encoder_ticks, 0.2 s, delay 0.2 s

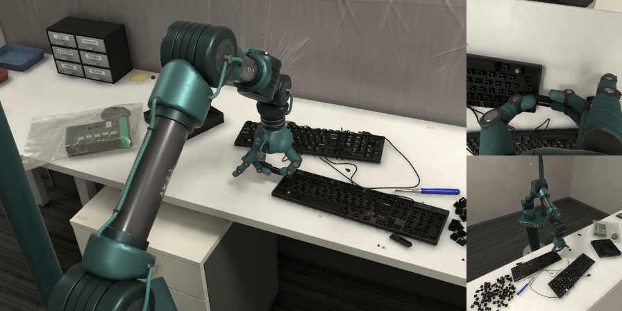R joints -40 48 86 0 46 -97, 514 422 46, 0 0 -100, -74 67 0, 21, tips 0 -23 129, 35 95 135, 12 15 130, -12 18 131, -35 94 136. Camera 41 -646 942, 26 77 -58, 93 -37 -8
1587,2591,3026,2046,2575,939,21,0,-23,129,35,95,135,12,15,130,-12,18,131,-35,94,136

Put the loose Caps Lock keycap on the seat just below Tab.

1618,2607,3028,2045,2558,840,17,0,-21,129,35,100,132,12,15,130,-12,14,130,-35,99,132
